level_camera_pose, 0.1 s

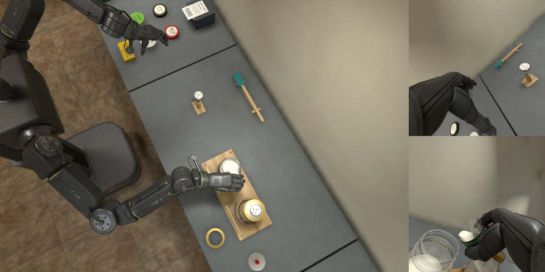R 111 989 136, 59 80 10, 81 -58 -13, 42, tips 12 13 104, 17 67 105, 3 68 105, -11 67 102, -23 64 92. L -187 899 614, 0 100 0, -89 0 -45, 81, tips 13 10 103, 18 -89 104, 3 -90 105, -11 -90 102, -24 -88 86. Base. Camera 2009, 0 96 28, 100 0 0
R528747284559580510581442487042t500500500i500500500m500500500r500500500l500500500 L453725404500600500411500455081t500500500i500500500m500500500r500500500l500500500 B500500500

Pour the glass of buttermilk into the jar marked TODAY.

R528747285561579501579439495027t502527493i500485497m500491498r500496499
